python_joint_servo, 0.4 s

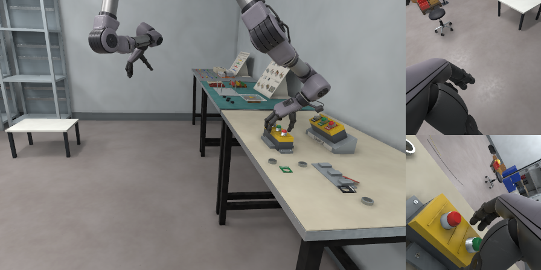R joints -7 38 69 77 -91 -158, 242 -454 865, 25 23 -94, -64 77 1, 73, tips 15 3 125, 25 91 125, 5 91 126, -11 40 66, -27 37 59. L joints -27 -4 126 -30 -96 123, 251 345 1023, 40 -8 -92, 49 -82 28, 96, tips 15 12 123, 26 -105 124, 5 -106 125, -16 -106 122, -40 -102 103. Torso joints 679. Base. Camera -839 -770 1211, 79 51 -34, 55 -83 4
right.servo_j([-0.122, 0.666, 1.196, 1.346, -1.584, -2.761])
right.gripper.move(0.073)
right.move_thumb(0.015, 0.003, 0.125)
right.move_index(0.025, 0.091, 0.125)
right.move_middle(0.005, 0.091, 0.126)
right.move_ring(-0.011, 0.040, 0.066)
right.move_little(-0.027, 0.037, 0.059)
left.servo_j([-0.473, -0.073, 2.201, -0.516, -1.672, 2.145])
left.gripper.move(0.096)
left.move_thumb(0.015, 0.012, 0.123)
left.move_index(0.026, -0.105, 0.124)
left.move_middle(0.005, -0.106, 0.125)
left.move_ring(-0.016, -0.106, 0.122)
left.move_little(-0.040, -0.102, 0.103)
torso.move(0.679)
base.move(0.000, 0.000, 0.000)

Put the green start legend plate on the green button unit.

right.servo_j([-0.347, 0.785, 1.589, 1.296, -1.475, -2.424])
right.move_middle(0.005, 0.090, 0.126)
right.move_ring(-0.012, 0.040, 0.065)
right.move_little(-0.027, 0.038, 0.059)
